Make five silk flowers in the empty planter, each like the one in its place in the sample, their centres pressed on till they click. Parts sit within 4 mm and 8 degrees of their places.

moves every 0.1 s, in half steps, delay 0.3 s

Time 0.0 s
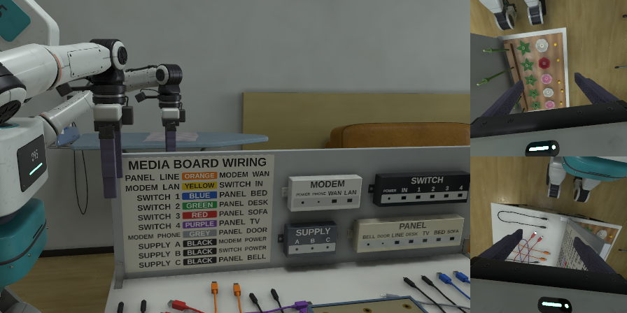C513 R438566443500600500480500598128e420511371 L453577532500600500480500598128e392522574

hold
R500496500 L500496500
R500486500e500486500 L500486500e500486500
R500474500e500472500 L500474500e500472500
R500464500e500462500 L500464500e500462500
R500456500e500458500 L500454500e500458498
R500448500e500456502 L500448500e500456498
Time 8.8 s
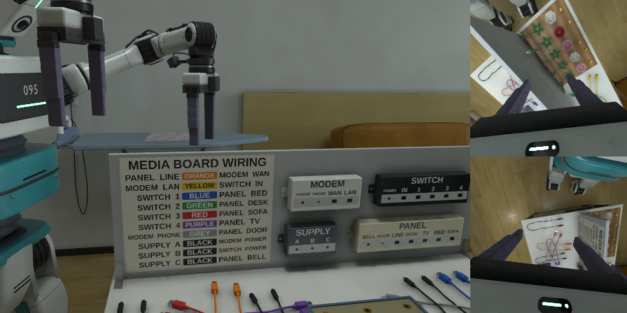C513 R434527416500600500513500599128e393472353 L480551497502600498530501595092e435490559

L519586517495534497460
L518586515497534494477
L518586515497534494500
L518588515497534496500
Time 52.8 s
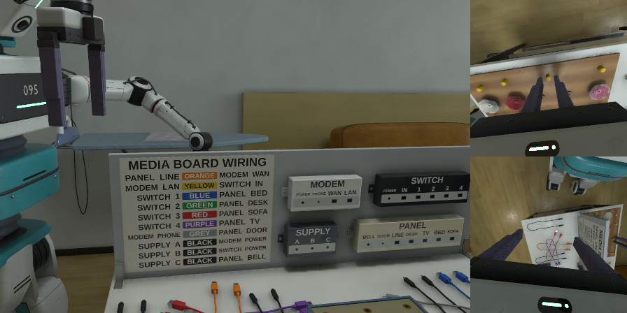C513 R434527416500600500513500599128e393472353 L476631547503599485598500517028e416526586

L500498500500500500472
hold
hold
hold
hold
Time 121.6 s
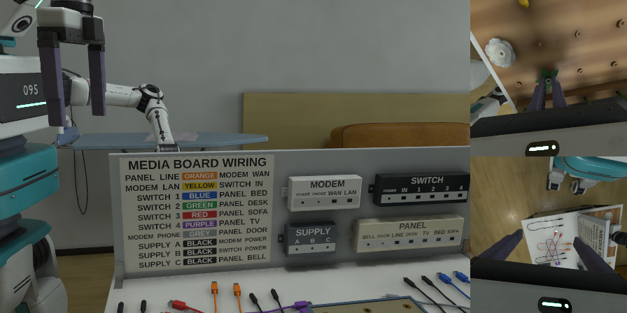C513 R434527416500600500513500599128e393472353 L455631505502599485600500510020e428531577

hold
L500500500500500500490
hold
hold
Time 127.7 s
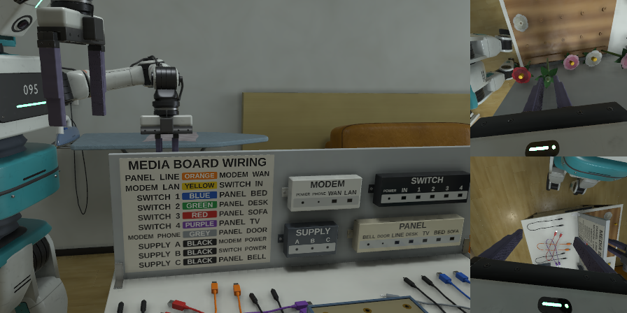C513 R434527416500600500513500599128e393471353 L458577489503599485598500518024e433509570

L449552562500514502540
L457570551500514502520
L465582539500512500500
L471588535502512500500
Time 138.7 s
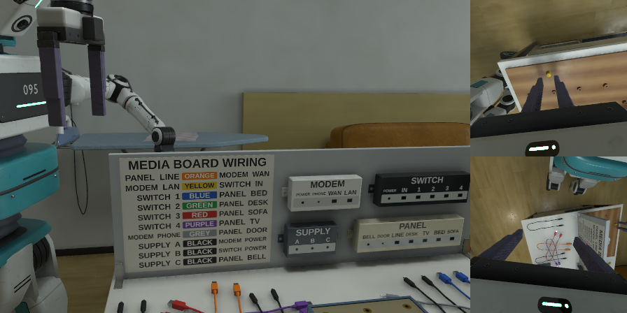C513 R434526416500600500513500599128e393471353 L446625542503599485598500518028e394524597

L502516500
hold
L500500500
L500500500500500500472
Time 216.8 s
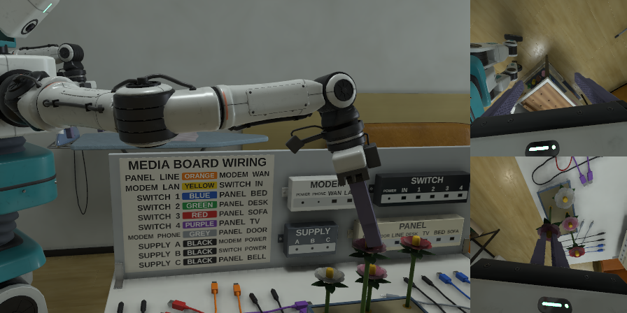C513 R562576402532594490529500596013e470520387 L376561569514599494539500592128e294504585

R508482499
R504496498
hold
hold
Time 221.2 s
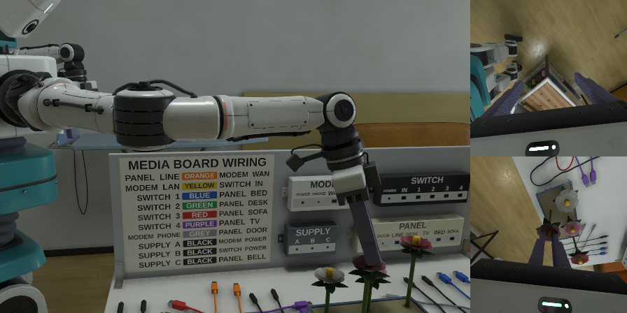C513 R563584402532594491529499596017e469521386 L377561569514599494539500592128e294504585

hold
hold
hold
hold
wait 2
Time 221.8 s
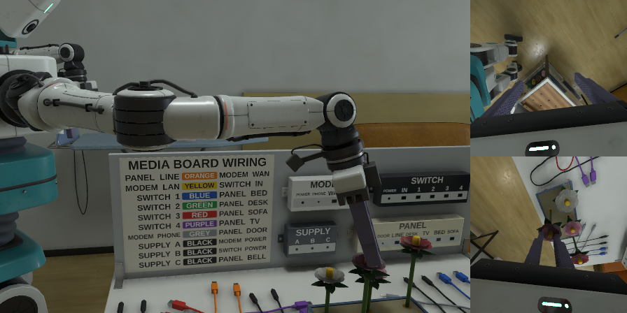C513 R563584402532594491529499596026e469521386 L377561569514599494539500592128e294504585

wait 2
R498494500
R498486500
R500474500
R500464504500502502500
R488456523500514504500
R473452544500526504500
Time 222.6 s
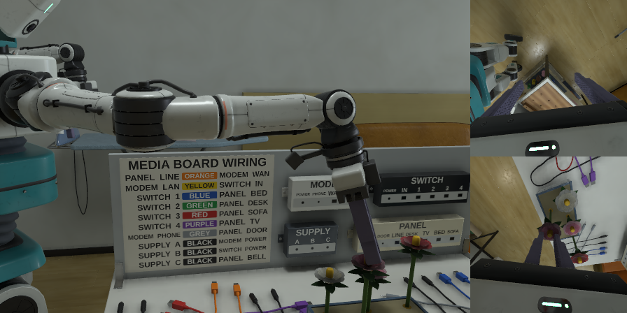C513 R562582402532594491529499596026e469521386 L377561569514599494539500592128e294504585

R462450562500528504500
R453452573500528504500
R449456579498524502500
R447460581498522502500
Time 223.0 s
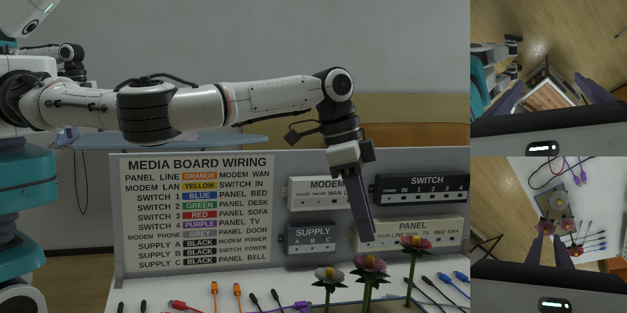C513 R560573407529595488539500592026e470519388 L377561569514599494539500592128e294504585

R444464582498520502500
R442466584500520502500
R442466584500518502500e516462537
R444468584500518504500e517458545
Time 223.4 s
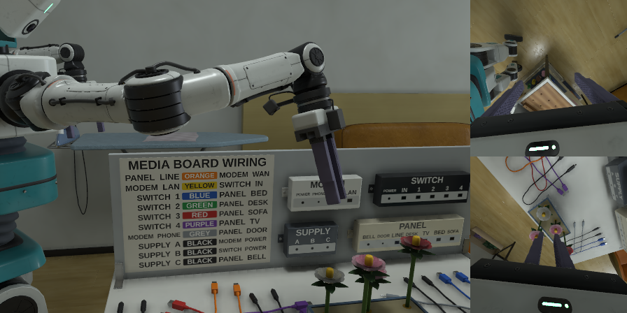C513 R549563424526595482556501583026e473515392 L377561569514599494539500592128e294504585

R444468582500518504500
R442472584500516502500
R440474586502516502500
R440476586502518504500
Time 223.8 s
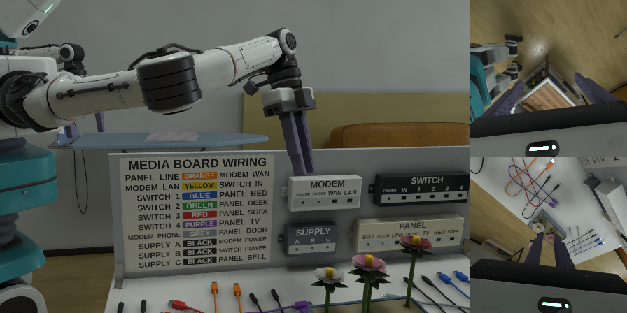C513 R536555442522595477567502574026e476508400 L377561569514599494539500592128e294504585

R440478584502518502500
R438482584504518502500e502460558
R434486584506518502500e496454556
R432488582506518502500e496464556
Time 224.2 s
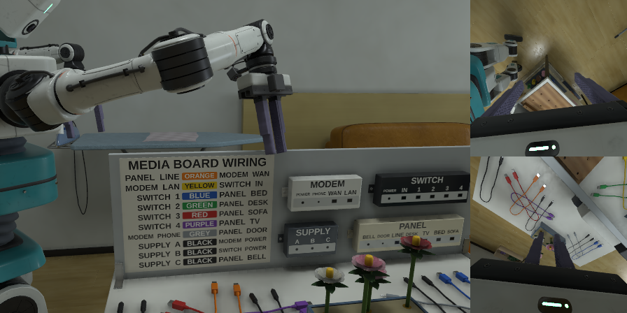C513 R523549461517595475577503564026e480501412 L377561569514599494539500592128e294504585

R427498577504518500500e496478554
R421508571502520500500e497484552
R416516557500520500500e497488548
R411526542498520500500e497494542
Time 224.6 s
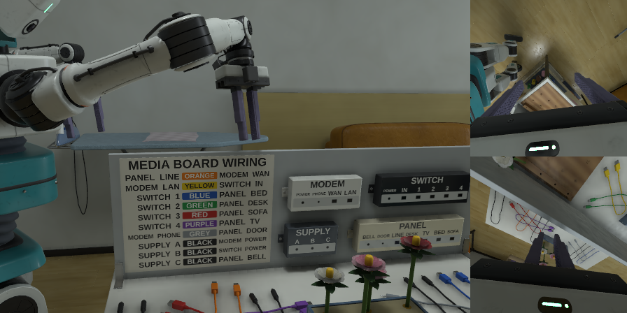C513 R509546480513596475585502553026e479492426 L377561569514599494539500592128e294504585

R408538524492518497500e495496540
R407546508486518497500
R408552492482518499500
R413554482482518499500
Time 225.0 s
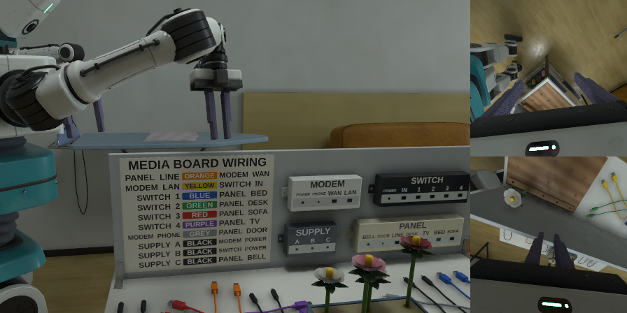C513 R490549493510596473592502540026e479490437 L377561569514599494539500592128e294504585

R423550479482518497500
R435544478482518495500
R453534483486518493500
R471524488490516493500
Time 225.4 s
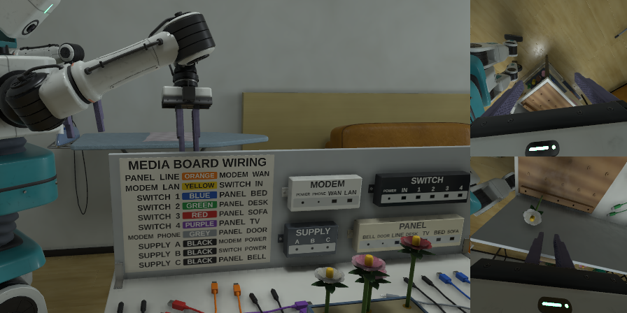C513 R470560492508591459596503527026e478490446 L377561569514599494539500592128e294504585

R486512493
R496504498
R500500500500500500500
hold
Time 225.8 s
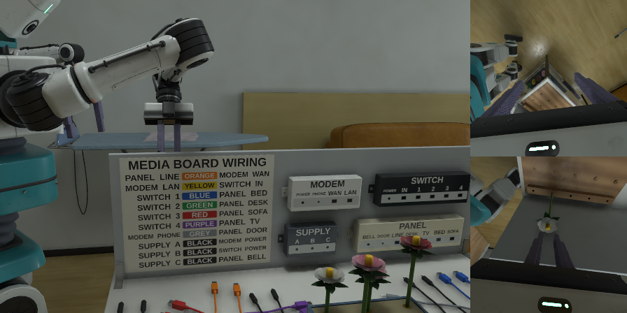C513 R459568489507586449599501515026e477492454 L377561569514599494539500592128e294504585

R500500500e498492500
R500500496
R501502492
R500514494
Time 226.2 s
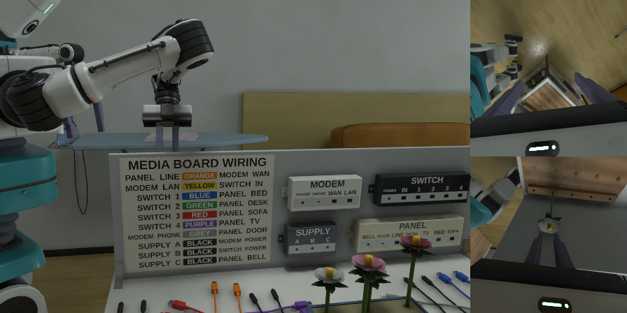C513 R458569488507585448599500513026e477492454 L377561569514599494539500592128e294504585

R500526498
R500530500
R500524500
R500514500
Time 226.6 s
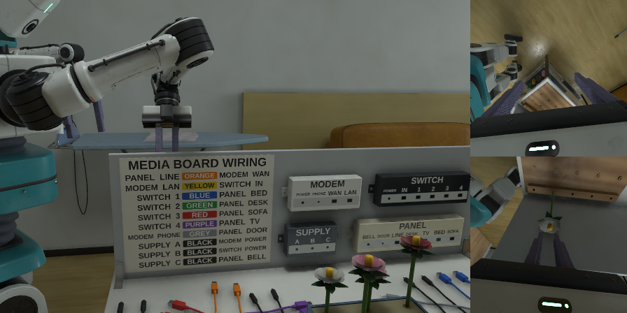C513 R458570487507585448599500513026e477492454 L377561569514599494539500592128e294504585

hold
hold
R500500500500500500474
hold
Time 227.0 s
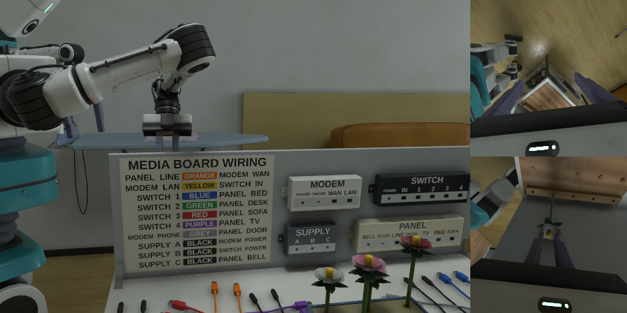C513 R458575487507585448599500513026e478494455 L377561569514599494539500592128e294504585

hold
hold
hold
hold
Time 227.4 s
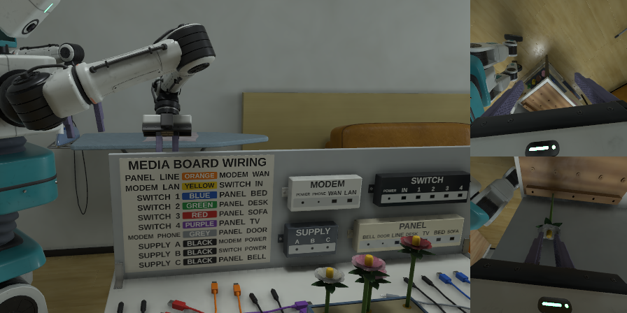C513 R458575487507585448599500513026e478494455 L377561569514599494539500592128e294504585

R500498500
R500484500
R500468500
R500458500
R500456502
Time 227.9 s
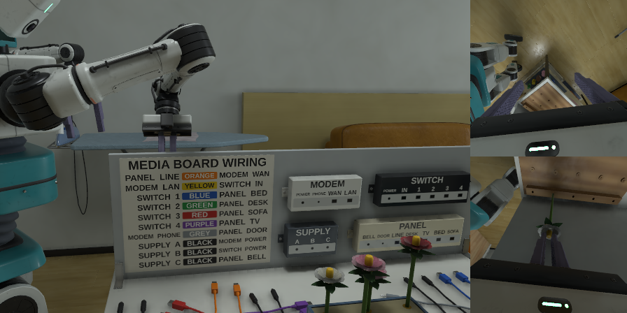C513 R458575487507585448599500513013e478494455 L377561569514599494539500592128e294504585

R497458512
R497462522e485478515
R494470524e481472519
R497480522e479472519
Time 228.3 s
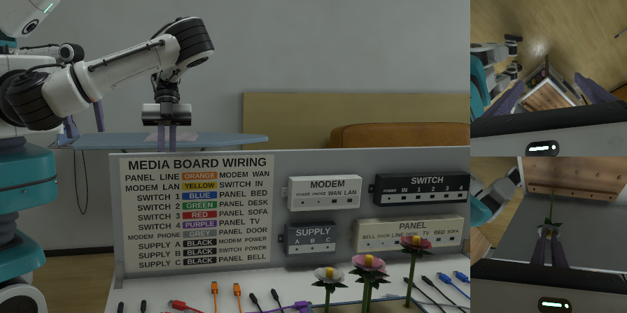C513 R458567487507585448599500513013e477491453 L377561569514599494539500592128e294504585

R499492514e487482511
R500498504e496494502
hold
hold
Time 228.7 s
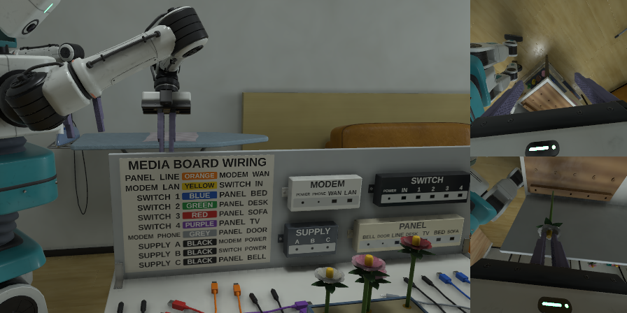C513 R457560492507585448599500513013e473485457 L377561569514599494539500592128e294504585

hold
R514482503502492498500
R532462504502484498500
R546442503502476496500e483460479
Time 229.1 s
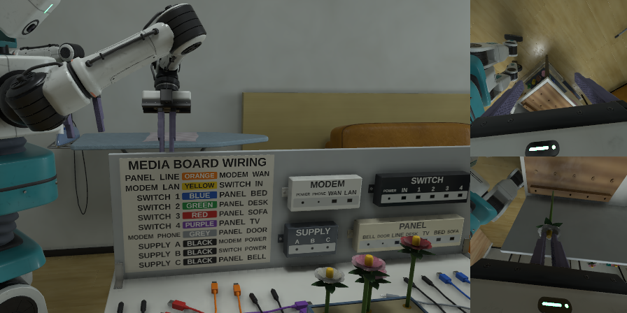C513 R457560492507585448599500513013e472485457 L377561569514599494539500592128e294504585

R556428504502470496500e476448474
R560416504502466496500e472448470
R562414502502464496500e478460468
R564412502502464496500e492480469
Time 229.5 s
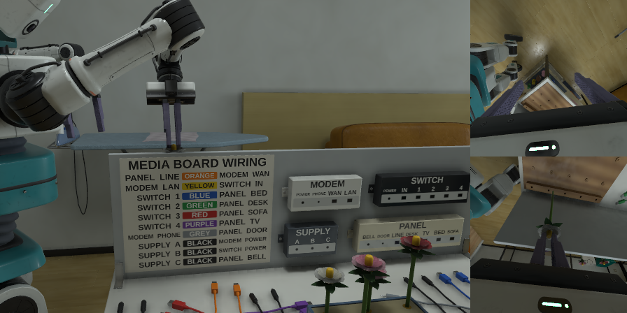C513 R463552493514586450597498524013e471480454 L377561569514599494539500592128e294504585

R564412502500466498500e494486474
R564412502500466498500e484476475
R562412500500466496500e478470474
R562412498500468496500e480472477
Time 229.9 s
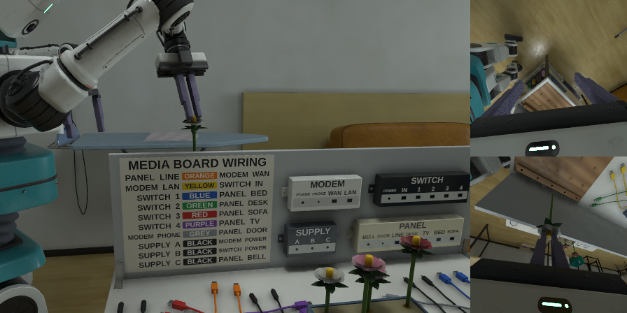C513 R477533494528587458587495549013e467472447 L377561569514599494539500592128e294504585

R564414498498468496500e481478481
R564414496498468496500e485484485
R565414494498468496500e489488489
R565416488498470496500e491490491
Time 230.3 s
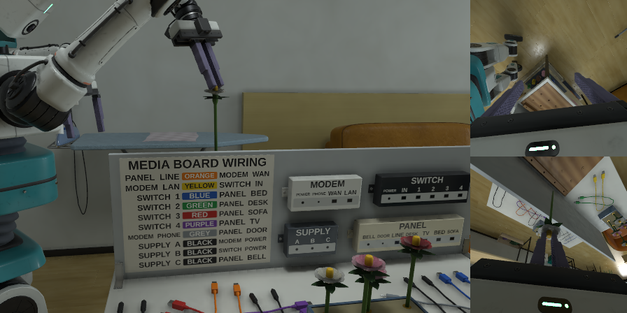C513 R491513494538586467572494569013e463467442 L377561569514599494539500592128e294504585

R565422482496474494500e490490493
R564438470495480492500
R561460456493488491500
R560490438492494493500
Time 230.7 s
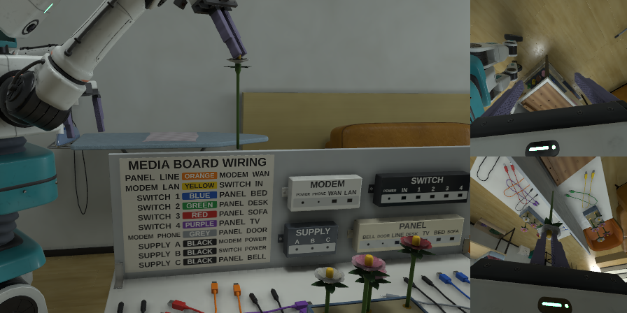C513 R506494492546586477554494584013e460464439 L377561569514599494539500592128e294504585

R563514424492498495500
R561528420494502498500
R559536422494502498500
R559540424
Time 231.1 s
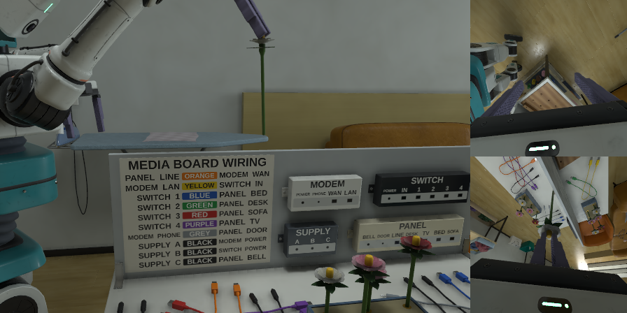C513 R519485482553582478545495589013e461464434 L377561569514599494539500592128e294504585

R559540422496498500500
R561540424498498502500e523548451
R563540426498498502500e523552457
R563542428498496502500e521554461
